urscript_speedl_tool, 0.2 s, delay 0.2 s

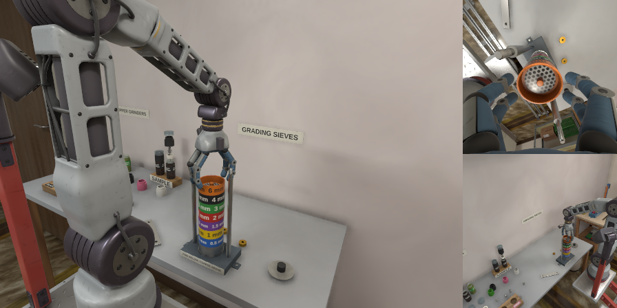R -48 320 716, 0 100 0, 84 0 54, 82, tips 19 -49 146, 18 49 147, -18 48 147, -18 -48 147. Base. Camera 599, 1 32 95, 100 -3 0

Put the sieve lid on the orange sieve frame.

speedl(in_tool([0.000, 0.000, -0.004, 0.00, 0.00, 0.00]), a=5)
rq_move(87)
set_thumb([0.000, 0.000, 0.000])
set_index([0.000, 0.000, 0.000])
set_middle([0.000, 0.000, 0.000])
set_ring([0.000, 0.000, 0.000])
set_base([0.000, 0.000, 0.00])
